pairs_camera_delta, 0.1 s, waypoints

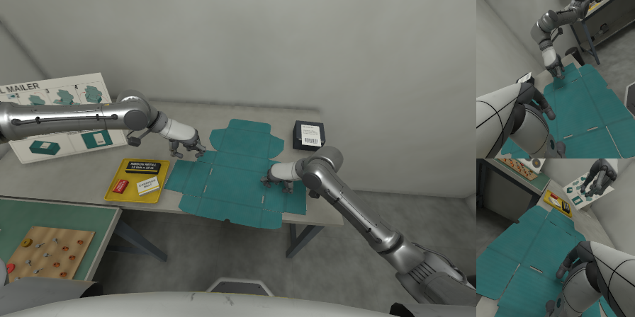R 138 112 752, 0 59 81, -93 -29 21, 25, tips 15 21 124, 17 76 123, 7 47 80, -11 43 71. L -163 -6 694, 1 60 80, -100 5 -3, 25, tips 15 -21 123, 17 -77 123, 7 -47 79, -11 -44 70. Base. Head 3 53. Camera 708, 0 -59 -80

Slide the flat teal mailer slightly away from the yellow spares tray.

R: position x=+0 y=+0 z=-1 grip=+1 thumb thumb_x=+0 thumb_y=+0 thumb_z=-2 index index_x=+0 index_y=+4 index_z=+1 middle middle_x=+0 middle_y=-1 middle_z=+0 ring ring_x=+0 ring_y=+0 ring_z=+0 | L: position x=-5 y=+51 z=+66 rotation rx=+0.0 ry=+1.6 rz=+2.4 grip=+1 thumb thumb_x=+0 thumb_y=+0 thumb_z=-1 index index_x=-1 index_y=-4 index_z=+1 middle middle_x=+1 middle_y=+0 middle_z=+1 ring ring_x=+0 ring_y=+0 ring_z=-1 | base forward=+0 left=+0 turn_left=+0.0 | head pan=+0.1 tilt=+0.0
